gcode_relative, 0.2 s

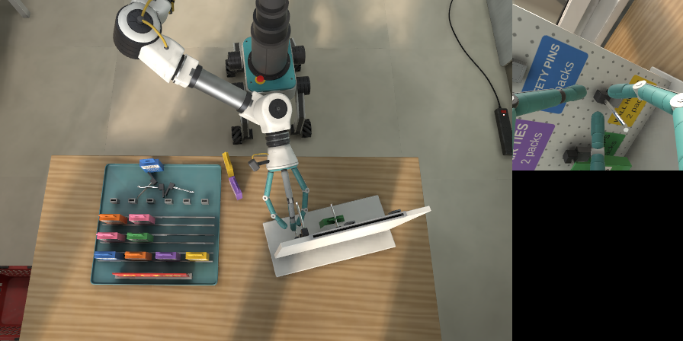R 849 -57 174, 91 8 -41, -41 1 -91, 28, tips 0 -21 199, 18 10 200, -17 10 200. Base. Camera 997 -165 1139, -30 3 -95, 10 99 0

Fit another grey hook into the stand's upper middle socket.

G91 G1 X-20.0 Y-29.1 Z5.3 A4.7 B8.8 C-10.1 S28.0
